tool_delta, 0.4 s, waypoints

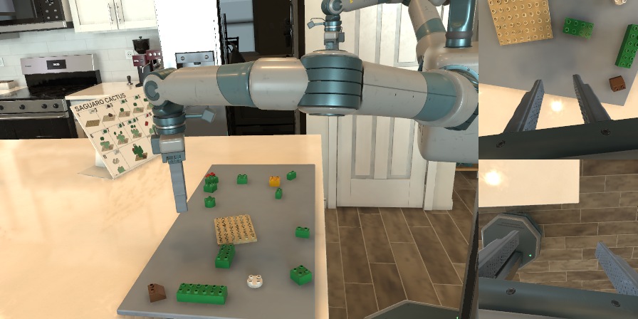R 358 260 1628, 0 100 0, 36 0 93, 128. L -159 390 814, 1 100 0, 14 0 -99, 49. Base. Camera 537, -2 35 94, 100 7 0

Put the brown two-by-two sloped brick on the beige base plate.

R500499500500500500500 L436656578500499479500 B500500500
